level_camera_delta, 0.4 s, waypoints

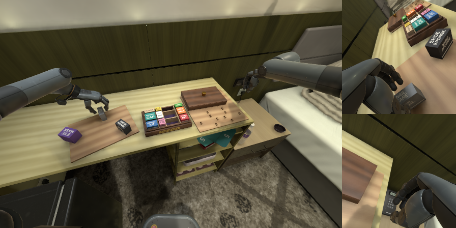R 431 420 591, -1 100 -1, 2 1 100, 13, tips 17 32 124, 25 62 125, 6 62 124, -13 40 66. L -394 492 497, 0 100 0, -86 0 -51, 41, tips 17 -18 124, 26 -77 125, 6 -74 124, -13 -40 66. Base. Camera 560, 0 73 69, 100 0 0

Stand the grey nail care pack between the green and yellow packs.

R500500500500500500499t500500500i500500500m500500500r500500500 L500507501500500500474t500485500i498512500m500513500r500500500 B500500500
